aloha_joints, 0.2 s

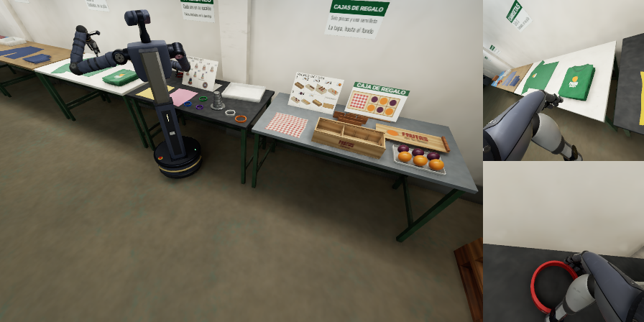R joints 45 16 -45 56 -3 -75 110, 702 -265 818, 33 7 -94, 31 -95 4, 96, tips 15 -11 123, 21 105 124, 4 103 125, -12 102 121, -28 101 104. L joints -8 79 50 122 85 -98 23, 387 433 1213, 0 0 -100, -100 0 0, 96, tips 15 12 123, 21 -106 124, 4 -106 125, -13 -107 122, -28 -104 102. Torso joints 751. Base. Camera -1897 -39 1777, 67 -26 -70, -37 -93 0
[-0.133, 1.370, 0.868, 2.130, 1.492, -1.712, 0.406, 1.00, 0.015, 0.012, 0.123, 0.021, -0.106, 0.124, 0.004, -0.106, 0.125, -0.013, -0.107, 0.122, -0.028, -0.104, 0.102, 0.784, 0.273, -0.786, 0.973, -0.051, -1.311, 1.921, 1.00, 0.015, -0.011, 0.123, 0.021, 0.105, 0.124, 0.004, 0.103, 0.125, -0.012, 0.102, 0.121, -0.028, 0.101, 0.104, 0.751, 0.000, 0.000, 0.000]

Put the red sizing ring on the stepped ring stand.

[-0.133, 1.370, 0.868, 2.130, 1.492, -1.712, 0.407, 1.00, 0.015, 0.012, 0.123, 0.021, -0.106, 0.124, 0.004, -0.106, 0.125, -0.013, -0.107, 0.122, -0.028, -0.104, 0.102, 0.784, 0.273, -0.786, 0.973, -0.051, -1.310, 1.921, 1.00, 0.016, -0.010, 0.123, 0.021, 0.105, 0.124, 0.004, 0.102, 0.126, -0.012, 0.100, 0.122, -0.027, 0.099, 0.105, 0.751, 0.000, 0.000, 0.000]
